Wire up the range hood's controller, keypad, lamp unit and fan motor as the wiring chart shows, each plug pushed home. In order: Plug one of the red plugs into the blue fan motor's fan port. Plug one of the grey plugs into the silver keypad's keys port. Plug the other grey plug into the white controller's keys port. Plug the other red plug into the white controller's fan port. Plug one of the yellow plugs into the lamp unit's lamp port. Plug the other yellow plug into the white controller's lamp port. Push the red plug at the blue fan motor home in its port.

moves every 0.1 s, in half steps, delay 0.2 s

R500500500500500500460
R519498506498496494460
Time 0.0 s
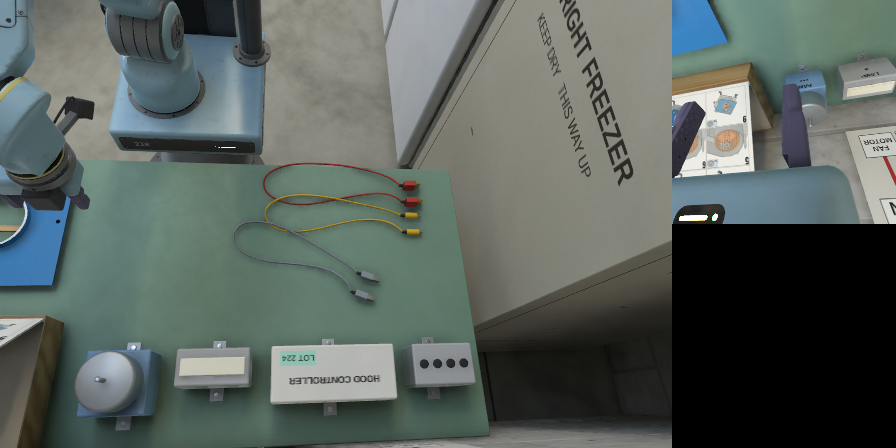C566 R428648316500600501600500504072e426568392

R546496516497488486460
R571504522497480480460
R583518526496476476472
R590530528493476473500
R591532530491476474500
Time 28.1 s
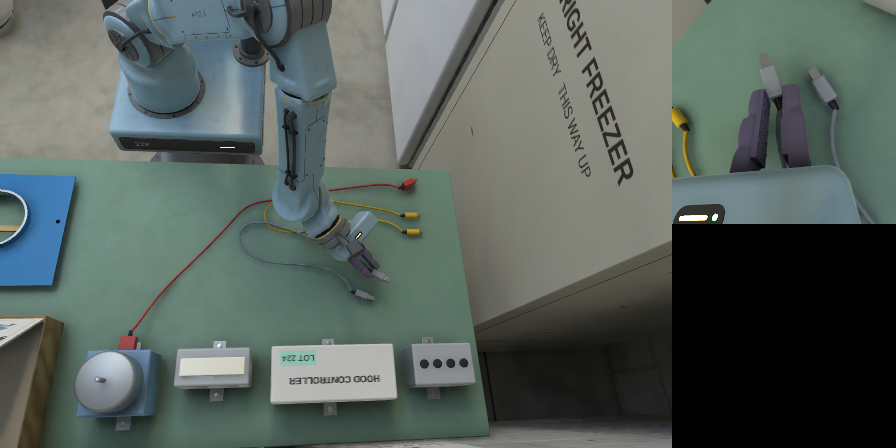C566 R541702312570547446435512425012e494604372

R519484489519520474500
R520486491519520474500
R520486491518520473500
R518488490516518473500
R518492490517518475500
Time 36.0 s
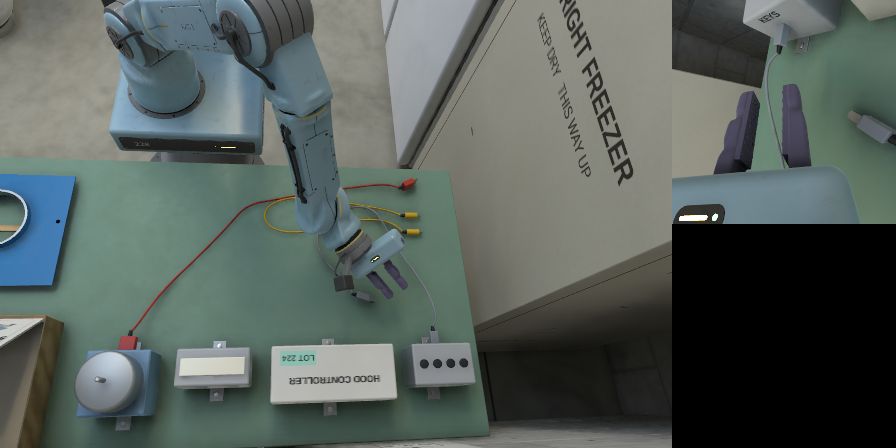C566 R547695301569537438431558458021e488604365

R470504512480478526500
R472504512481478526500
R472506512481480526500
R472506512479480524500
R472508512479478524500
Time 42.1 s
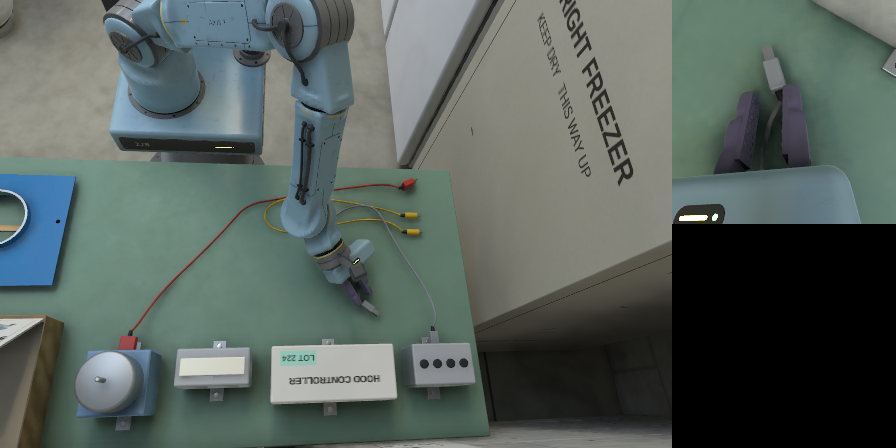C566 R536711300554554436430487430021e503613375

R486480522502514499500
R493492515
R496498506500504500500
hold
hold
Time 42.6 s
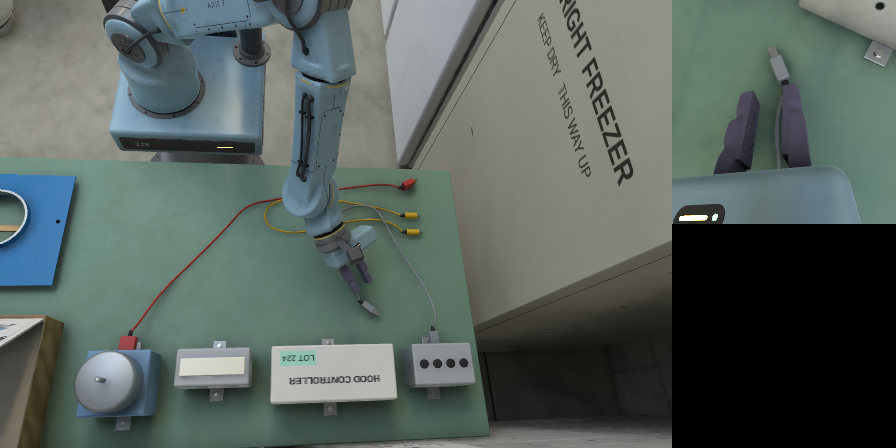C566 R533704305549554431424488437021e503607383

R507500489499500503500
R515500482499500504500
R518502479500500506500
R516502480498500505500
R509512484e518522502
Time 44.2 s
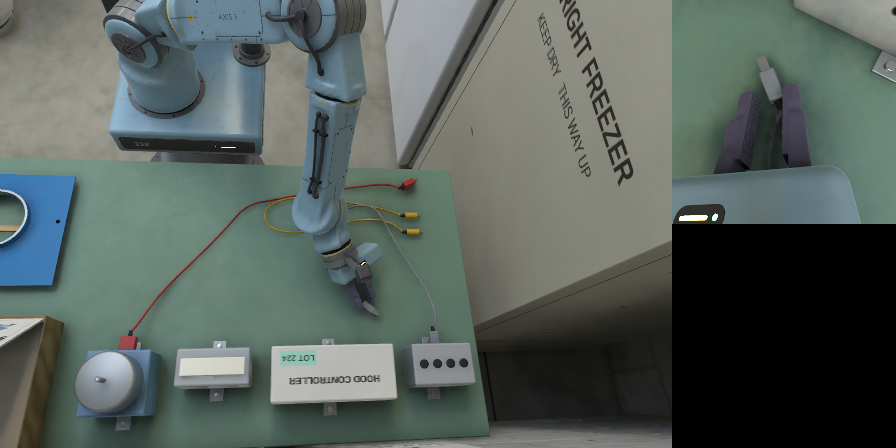C566 R536711298546555430424484438021e508616382

R504508501
R504508499
R504508499501500502479
hold
hold
R502508499502498499500
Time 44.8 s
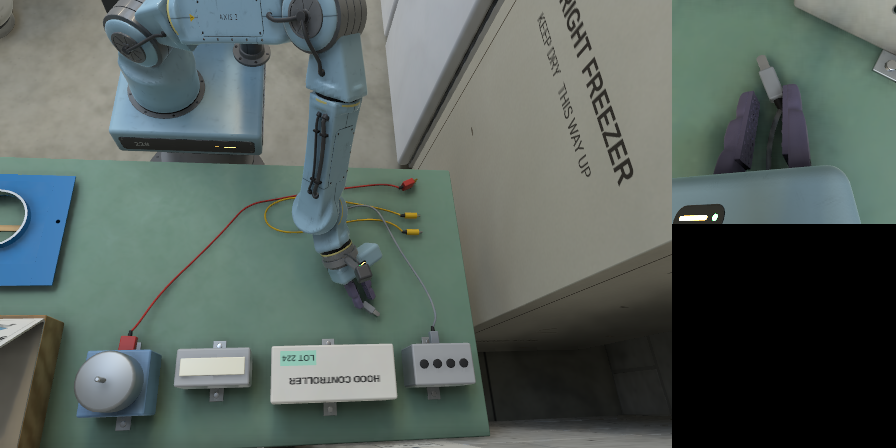C566 R536711299545555430423484438019e509616382

R502506499
hold
R500506500
hold
hold
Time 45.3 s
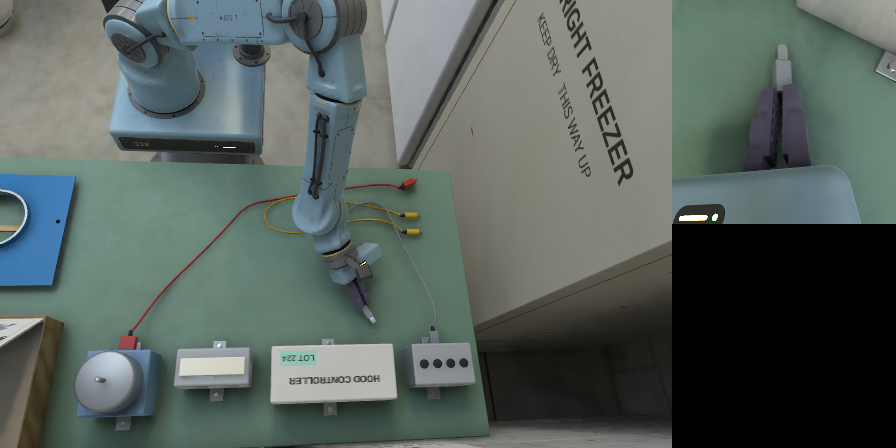C566 R537711299546554430424484437005e509616382

hold
R500506500501500502514
hold
hold
hold
R500500500
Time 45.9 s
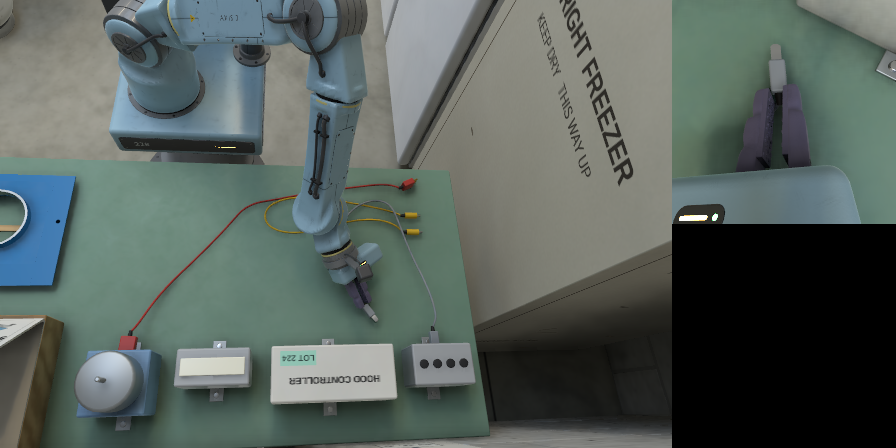C566 R537711299546555430424484437018e509617382

R496490508
R495482515
R491476518
R491476518
R492476520
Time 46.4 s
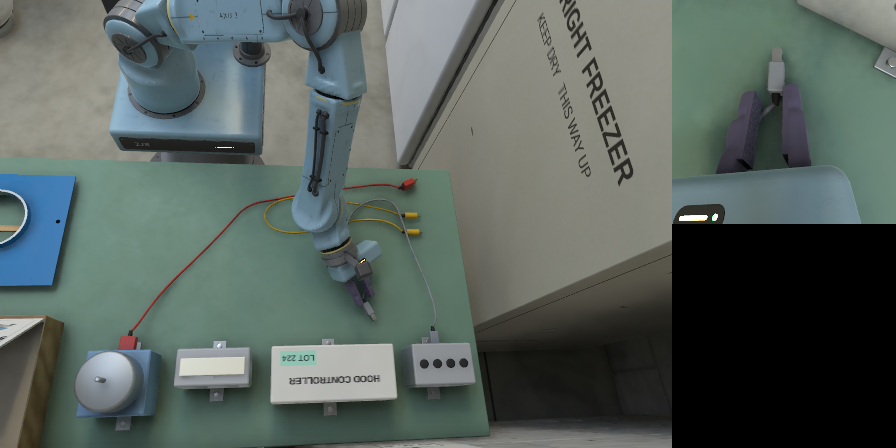C566 R536709301546555430424484437020e508613384

R496478518
R495488510
hold
R500500500
hold
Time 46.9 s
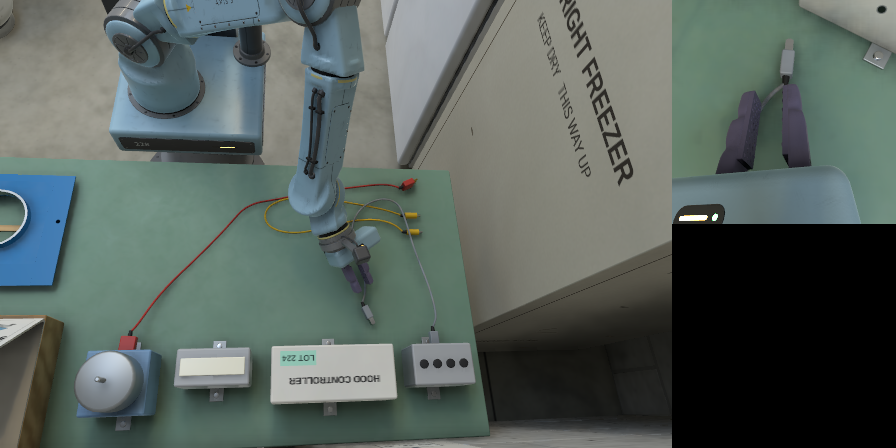C566 R534704305546555430424484437020e506609387

R500500500500502500500
R502496499496514495500
R504492501493524492500
R505494502493530492500
R502496499495534493500
R506500500501534496500
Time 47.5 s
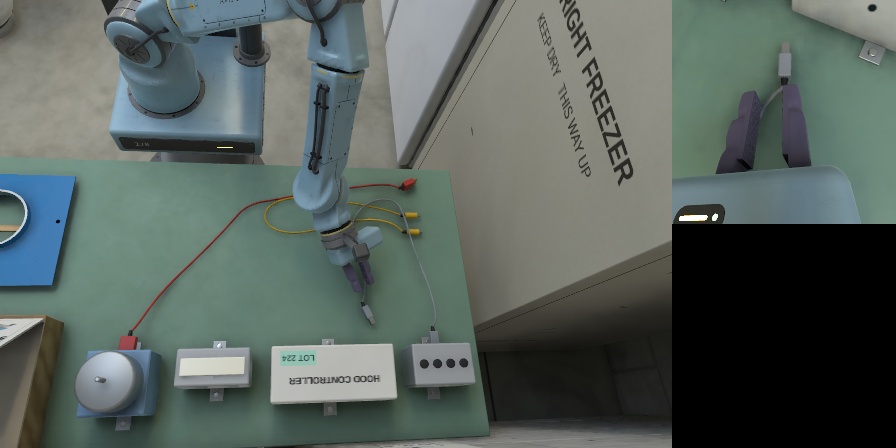C566 R534703304541552425418485445020e509611392

R507502502505534496500e538548565
R506506500508532499500
R506508500509528501500
R504506499507516502500
hold
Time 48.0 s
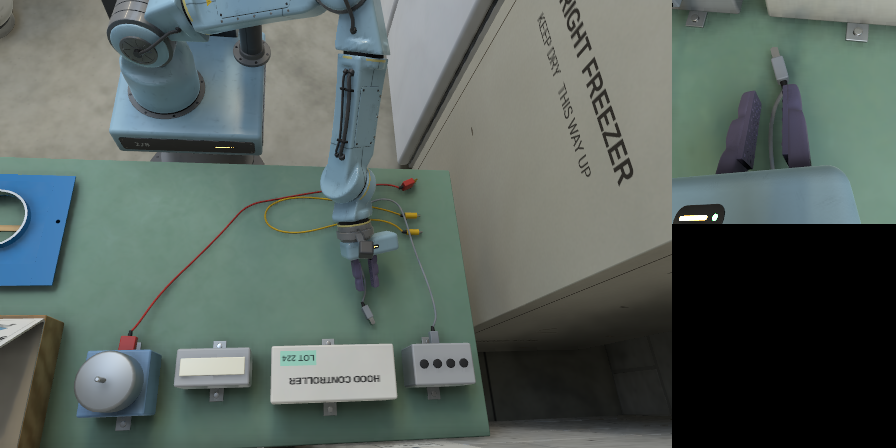C566 R536704304516553417404488475020e520624409

hold
hold
R502502489499502503500
R502502476499502504500
R505504471500502506500
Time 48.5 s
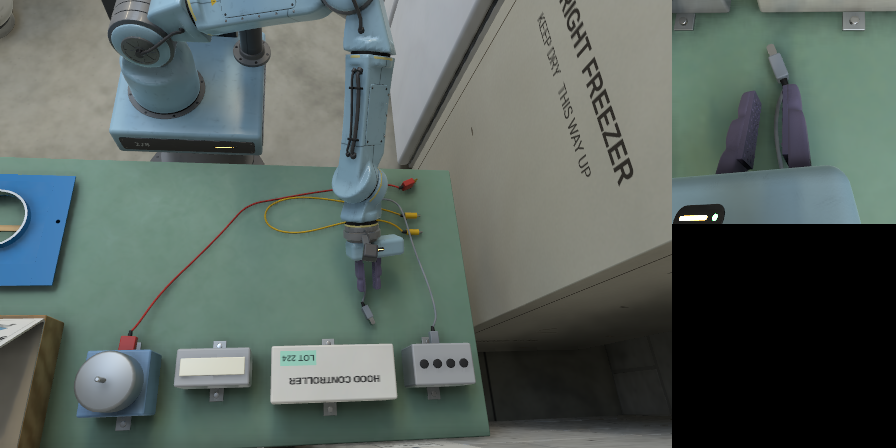C566 R536704304511555417403488479020e521627410

R503504473499502504500
R502514482499500503500
R498520488
R496522495
R497518499
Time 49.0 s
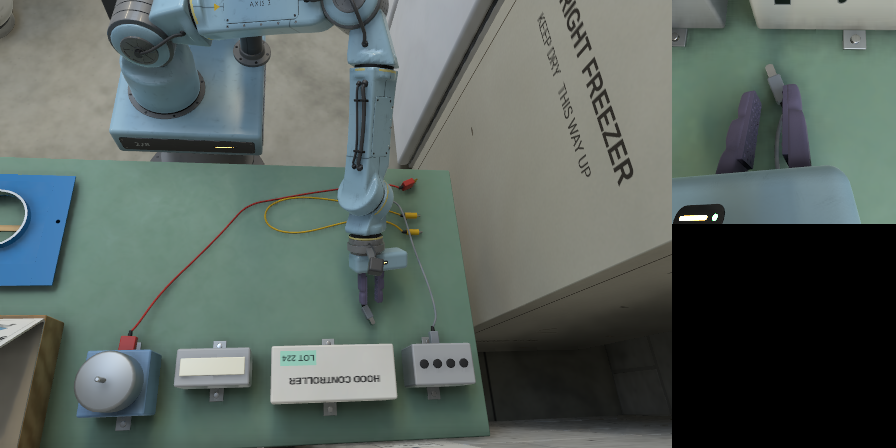C566 R537707297508554417403484480020e523632406

R497516499
R497516499
hold
hold
hold
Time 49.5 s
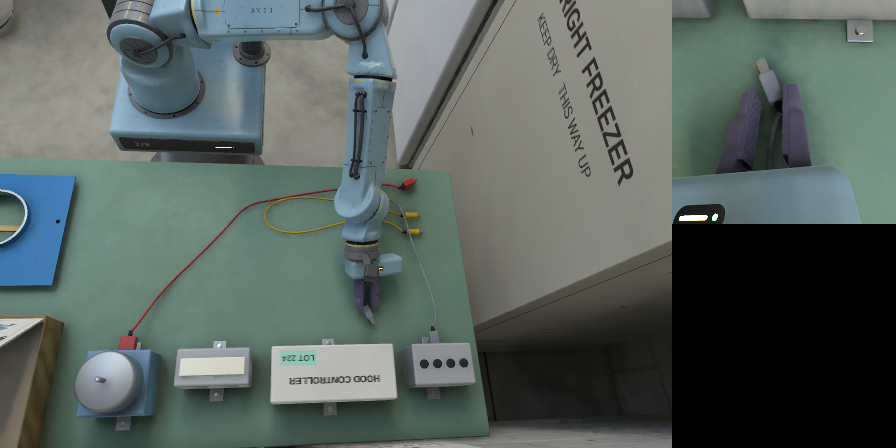C566 R536711297508554417403484480020e524635405

R503500501
hold
R503502501
hold
hold
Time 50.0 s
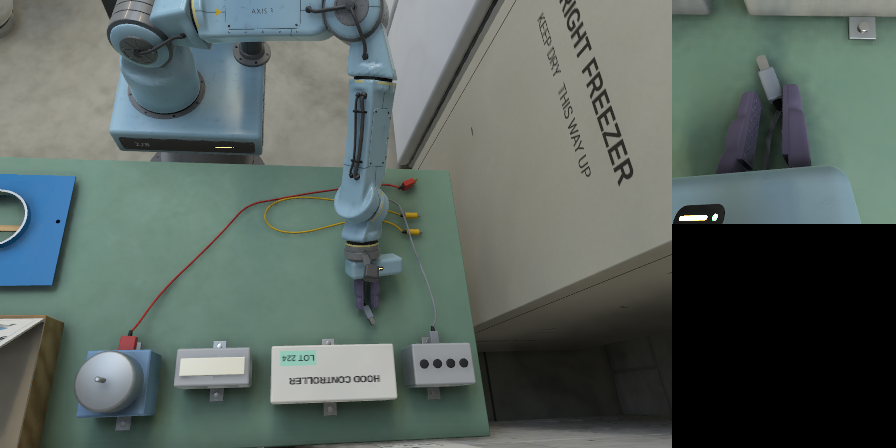C566 R536711297508554416403484480020e524635405

hold
R501496497
R502492495
hold
hold
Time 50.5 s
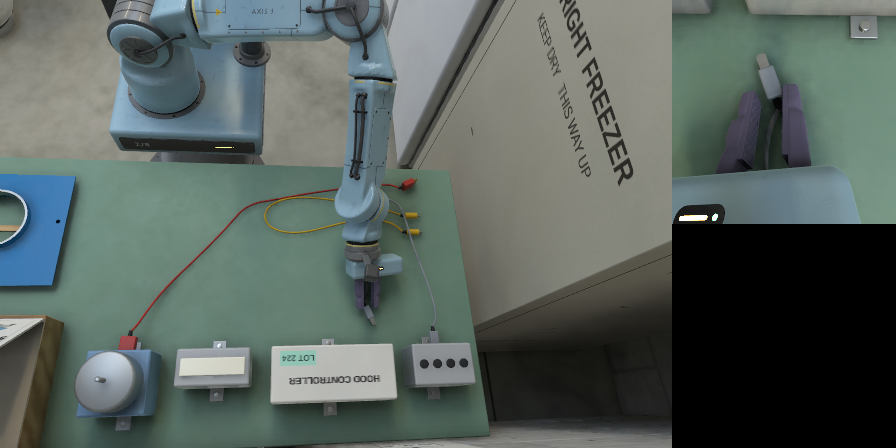C566 R536711297508554416403484480020e524635405

hold
R500500500500500500480
hold
hold
hold
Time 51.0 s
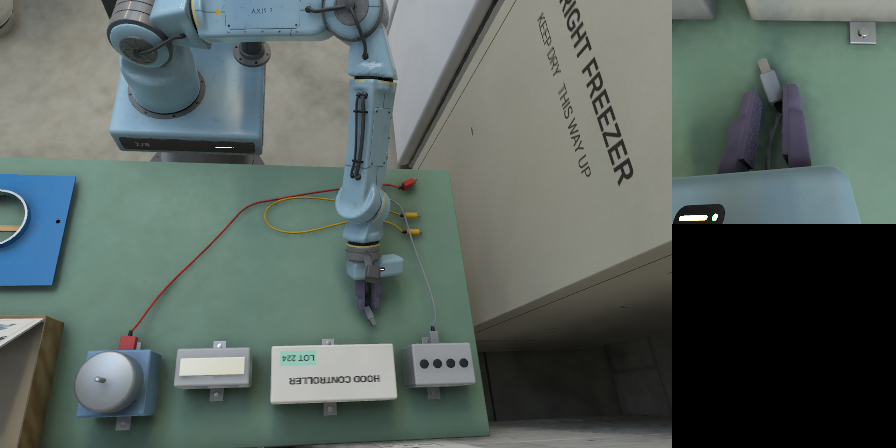C566 R537710296508554416403484480014e524635405

hold
hold
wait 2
R500478500502504489500
R500460500505506477500
R498464501507508470500
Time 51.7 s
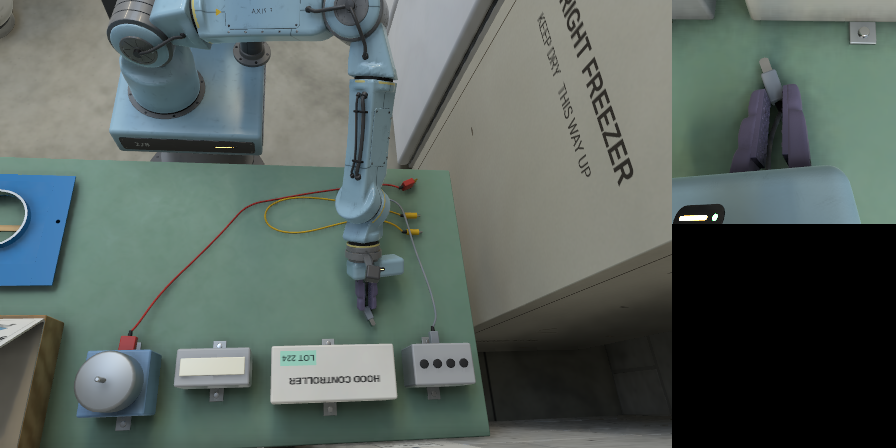C566 R537710297508555417403485481012e523632405

R498482501508508468500
R500490500508508463500
R500494500508510463500
R500496500506510464500
R500498500506508464500
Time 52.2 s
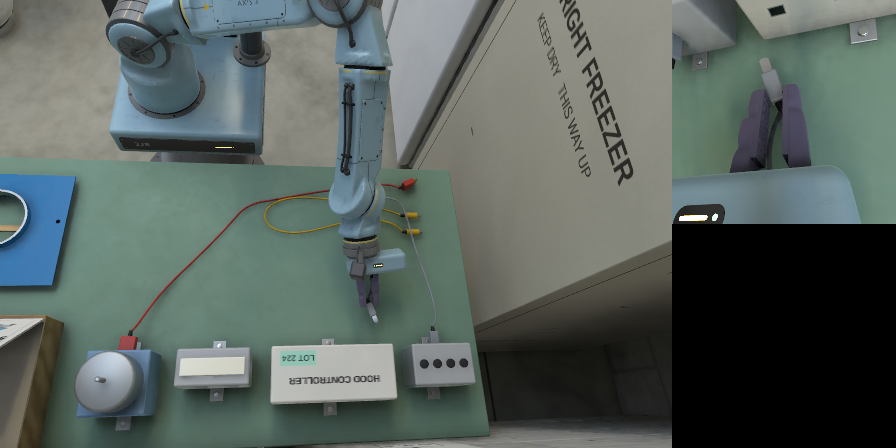C566 R537703297519556419402516488012e514618396

R497498499508508463500
R499498498508508463500
R500500500506508464500
R500500500506508464500
R500500500508506463500
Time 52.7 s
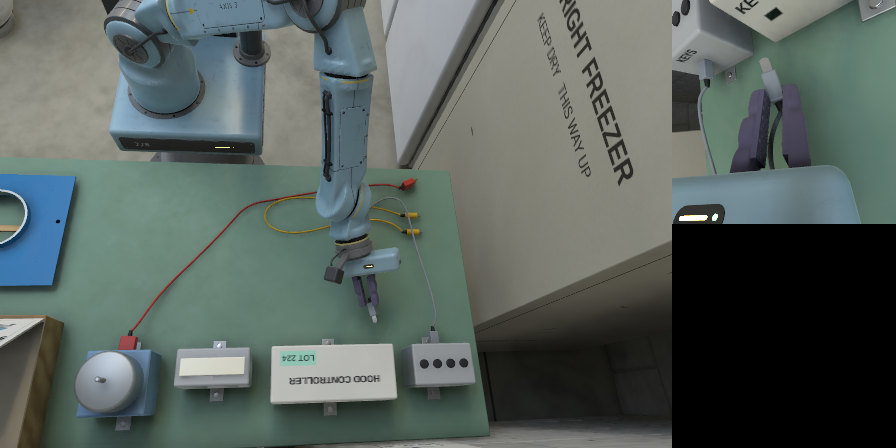C566 R537703297530553421413548499012e506610384

R499500498508506461500
R499500496506506464500
R499498498506508464500
R499500498508506463500
R499500498508506463500
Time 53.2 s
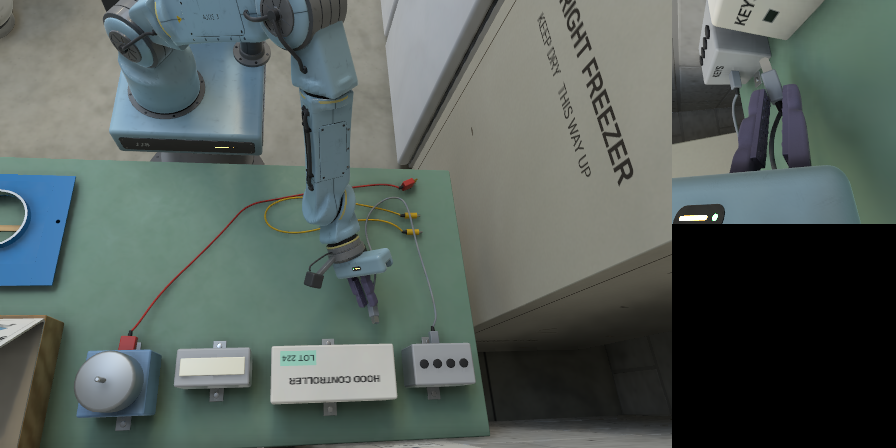C566 R537703297542545421434575508012e498608373

R499500496506506464500
R499500496506506464500
R499504492508506463500
R498508488508504463500
R499516479507504470500
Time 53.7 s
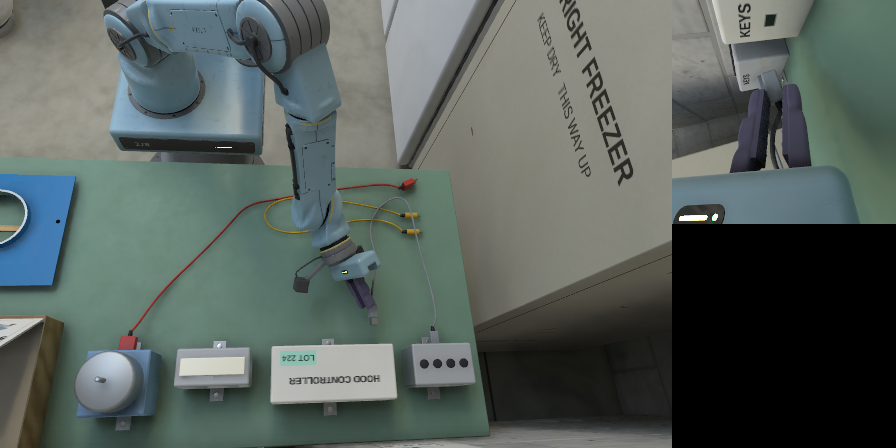C566 R537702296551535421465592518012e493610364

R499522473505504477500
R500516481502502487500
R500506494
hold
hold
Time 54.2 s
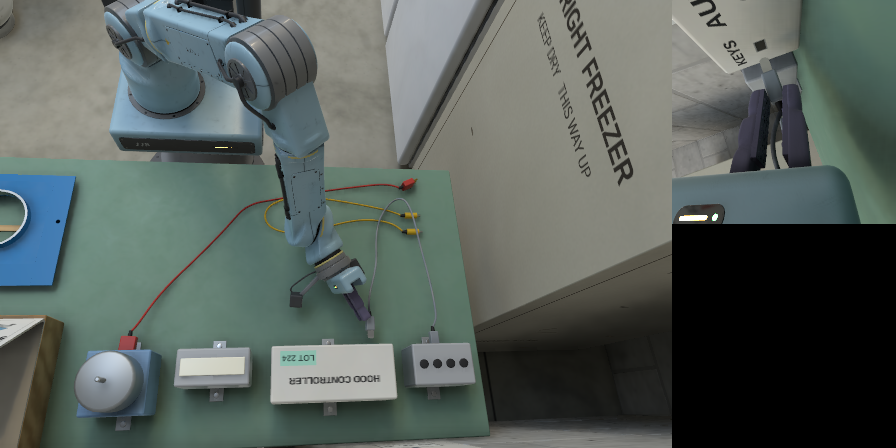C566 R537706291555527421486596522012e491616356

R499502492502496499500
R499502485502494499500
R499502485
R503500490
R501500491
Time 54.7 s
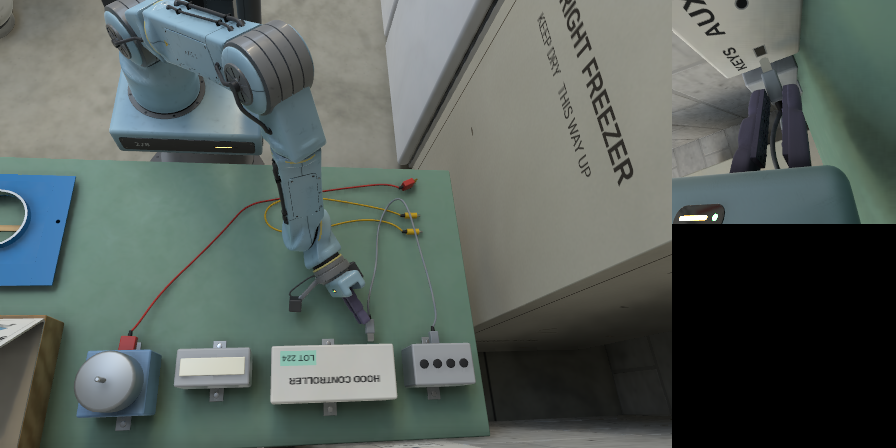C566 R536707289557527423485596523012e490617354

R499500490
R500498487
R500500487
R499500492
hold
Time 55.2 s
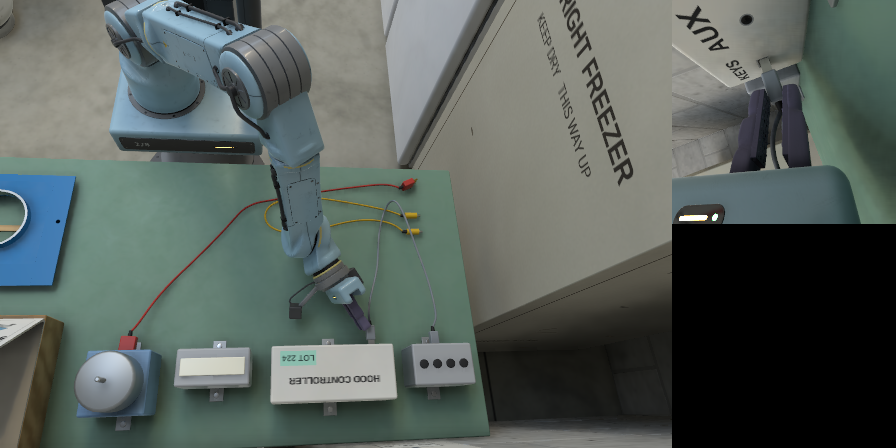C566 R537707287558527423485596523012e489618353

hold
R499500492
R499500485
R498502484
R498502484
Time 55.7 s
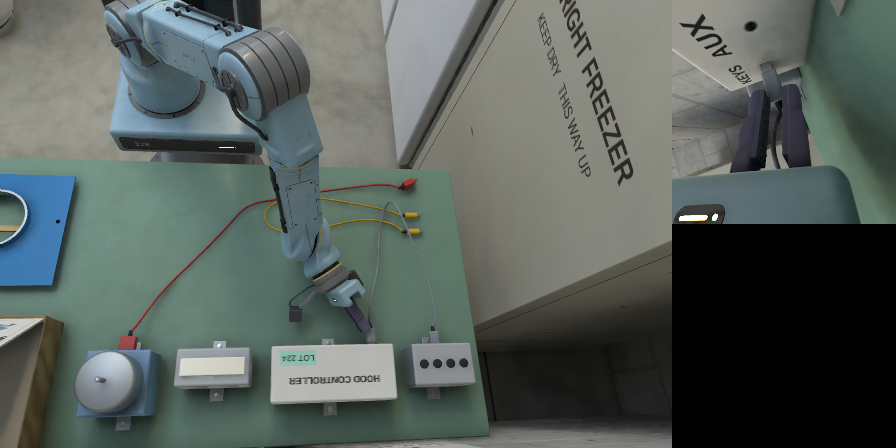C566 R537707285558527423485596523012e489618353

R499502479
R498502477
hold
hold
R499502492
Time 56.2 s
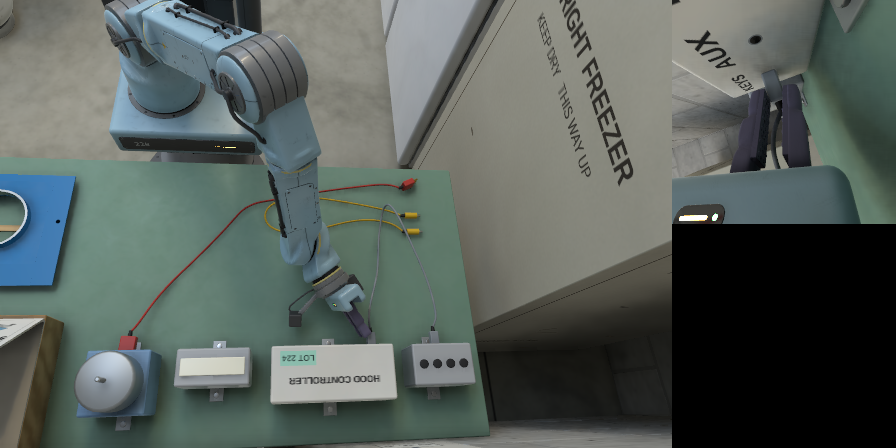C566 R537707284558527424485596523012e489618352

R501502497e497500497
R500502500e497500497
R500502500
hold
hold
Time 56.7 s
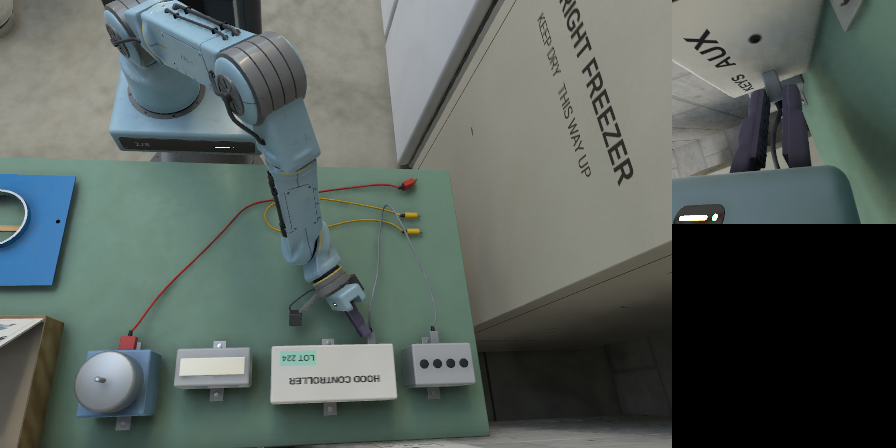C566 R537707284558527423485596523012e488618352

R499500498
R499500496502500499510
R501502496500500500509
R501500497500500500500
hold
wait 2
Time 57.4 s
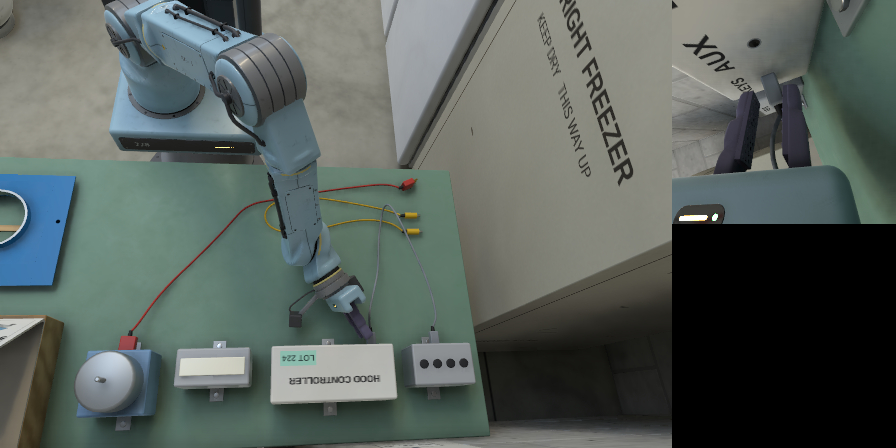C566 R537707284558527423485596523021e488618351

R493498509
R488494519
R493476528494494508500
R504460535491486516500
R508460540488480521500
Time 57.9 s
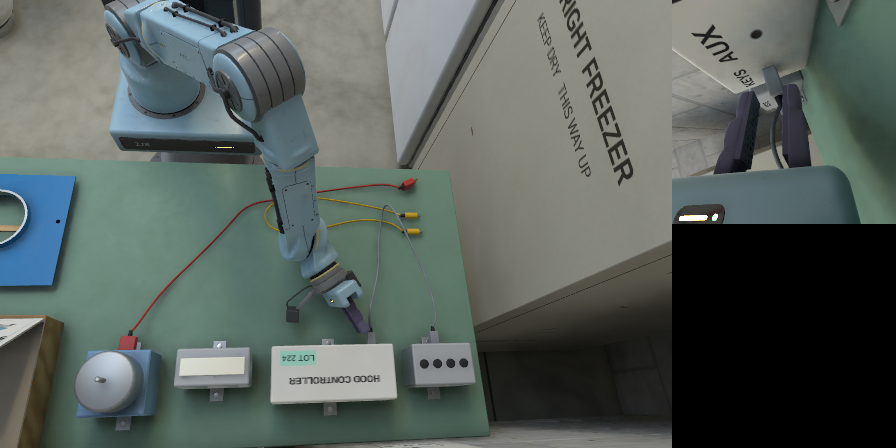C566 R535706286558527423485596523021e488617352

R508470542487478524500
R509478544485476524500
R511482543485474522500
R510488541485474522500
R510490541486474520500
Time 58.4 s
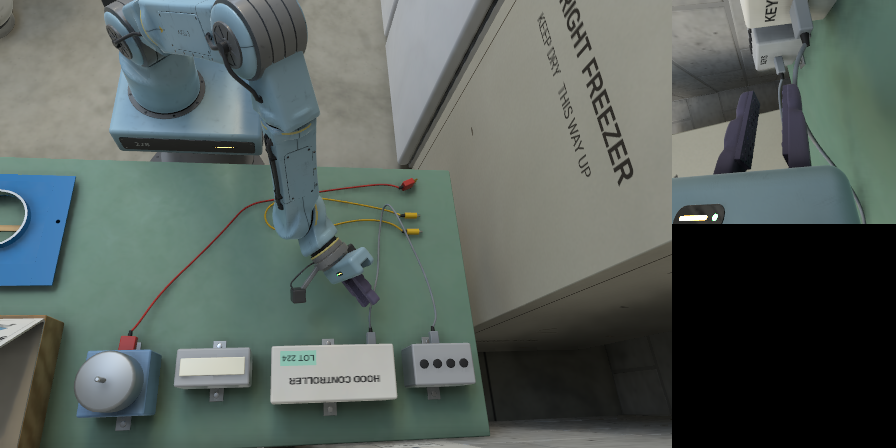C566 R538697299568531433460592503021e487606362

R509490544486472520500
R509490544486470520500
R509492544485470518500
R511494543484470516500
R511496543484470516500
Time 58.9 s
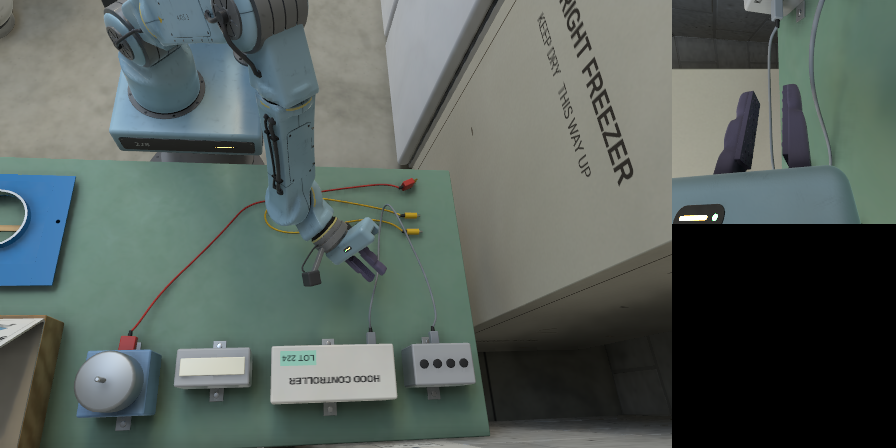C566 R540694310577536448447582478021e487601367

R511496543484470514500
R508496542483470512500
R509496544483470512500
R511498543483470512500
R511498543482470510500
